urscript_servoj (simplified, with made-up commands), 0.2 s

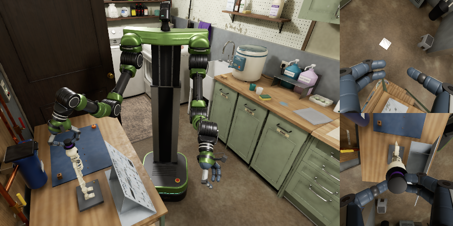R joints 16 53 82 -18 -101 -158, 696 -422 425, -3 4 -100, -69 72 5, 26, tips 0 -21 128, 12 22 130, -12 21 130. L joints 0 45 77 7 -61 140, 843 251 367, 44 29 -85, 82 -52 24, 40, tips 0 29 129, 12 -28 131, -12 -28 130. Torso joints 676. Base. Camera 1363 72 1069, -83 -2 -55, -4 100 2
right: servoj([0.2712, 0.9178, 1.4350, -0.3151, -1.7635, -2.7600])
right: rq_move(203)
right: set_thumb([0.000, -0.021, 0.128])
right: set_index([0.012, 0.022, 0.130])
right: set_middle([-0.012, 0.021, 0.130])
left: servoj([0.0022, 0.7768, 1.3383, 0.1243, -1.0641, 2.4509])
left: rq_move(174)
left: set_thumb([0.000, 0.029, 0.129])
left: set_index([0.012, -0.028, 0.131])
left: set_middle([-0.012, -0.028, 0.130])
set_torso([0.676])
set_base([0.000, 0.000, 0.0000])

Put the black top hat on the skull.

right: servoj([0.2648, 0.9037, 1.4593, -0.3341, -1.7580, -2.7673])
right: rq_move(233)
right: set_thumb([0.000, -0.009, 0.123])
right: set_index([0.012, 0.010, 0.124])
right: set_middle([-0.012, 0.010, 0.124])
left: set_thumb([0.000, 0.029, 0.130])
left: set_middle([-0.012, -0.028, 0.131])
set_base([0.000, 0.000, 0.0001])
